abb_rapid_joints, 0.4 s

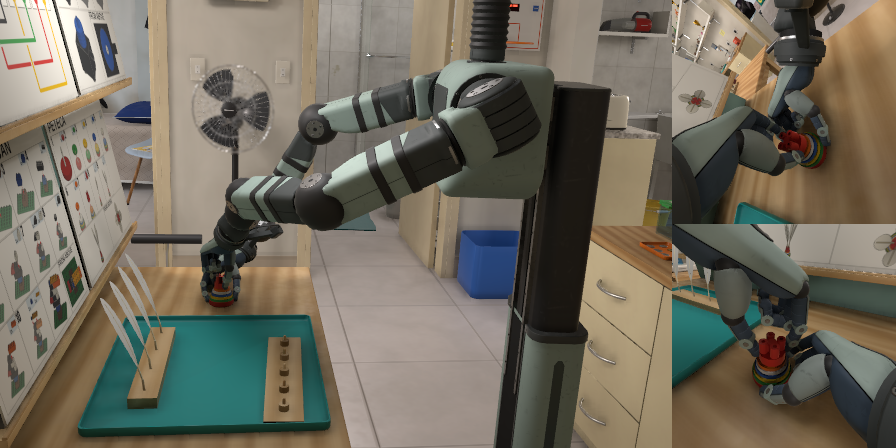R joints 79 11 -6 58 -56 9 3, 546 -118 814, -15 70 -70, 98 21 0, 29, tips 12 10 104, 12 66 105, 6 38 53, -9 37 47. L joints 60 2 104 60 40 28 -109, 546 -107 852, 2 0 -100, -67 74 -1, 10, tips 15 -24 104, 12 -57 105, 5 -37 54, -9 -35 48. Torso joints 819. Base. Camera 325 1257 1364, -1 -96 -27, -100 0 4
T_ROB_R: MoveAbsJ [79.3,11.1,-6.4,57.5,-56.5,9.2,3.2], vmax, fine, tool0;
T_ROB_R: g_MoveTo 28.8;
T_ROB_R: Set_thumb [12.3,10.5,104.5];
T_ROB_R: Set_index [12.0,66.1,104.9];
T_ROB_R: Set_middle [5.5,37.7,53.0];
T_ROB_R: Set_ring [-8.6,36.5,47.0];
T_ROB_L: MoveAbsJ [59.7,2.4,104.1,59.9,40.2,27.6,-109.1], vmax, fine, tool0;
T_ROB_L: g_MoveTo 10.4;
T_ROB_L: Set_thumb [15.2,-23.7,104.0];
T_ROB_L: Set_index [12.3,-56.6,105.1];
T_ROB_L: Set_middle [5.3,-36.8,53.6];
T_ROB_L: Set_ring [-8.7,-35.3,48.1];
Set_torso [819.1];
Set_base [0.0,0.0,0.0];

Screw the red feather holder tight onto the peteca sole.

T_ROB_R: MoveAbsJ [79.2,11.0,-6.3,57.2,-56.4,8.9,3.5], vmax, fine, tool0;
T_ROB_R: g_MoveTo 13.8;
T_ROB_R: Set_thumb [14.3,33.2,100.3];
T_ROB_R: Set_index [15.2,45.8,100.3];
T_ROB_R: Set_middle [5.5,37.7,52.9];
T_ROB_R: Set_ring [-8.6,36.6,47.0];
T_ROB_L: MoveAbsJ [62.6,1.2,101.7,54.4,42.5,16.3,-116.8], vmax, fine, tool0;
T_ROB_L: g_MoveTo 0.0;
T_ROB_L: Set_thumb [16.6,-59.0,86.1];
T_ROB_L: Set_index [19.3,-20.6,85.1];
T_ROB_L: Set_middle [5.3,-37.5,52.7];
T_ROB_L: Set_ring [-8.7,-35.5,47.4];
